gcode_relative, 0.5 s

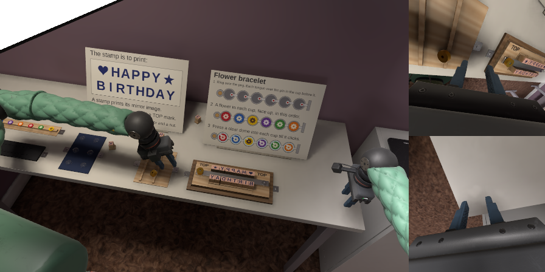R 599 -663 876, 0 0 -100, 100 7 0, 36. L 575 -43 873, 2 -36 -93, 22 -91 36, 38. Camera 58 -281 1724, 62 13 -78, 24 -97 3

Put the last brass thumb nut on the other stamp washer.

T1 G91 G1 X-0.2 Y0.2 Z0.2
T2 G91 G1 X-10.4 Y49.4 Z0.8 A-4.3 B14.0 C28.2 S38.1
